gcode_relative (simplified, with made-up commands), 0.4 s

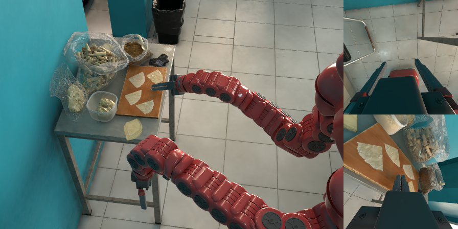R 720 -494 753, 82 -27 -51, 22 -68 70, 2. L 669 -11 721, 0 0 -100, 0 -100 0, 80. Camera 464 695 1989, 10 -64 -76, -99 -15 -1

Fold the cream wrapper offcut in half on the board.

T1 G91 G1 X1.2 Y-6.0 Z4.3 A0.0 B0.0 C0.0 S4.7
T2 G91 G1 X-0.1 Y-0.4 Z0.0
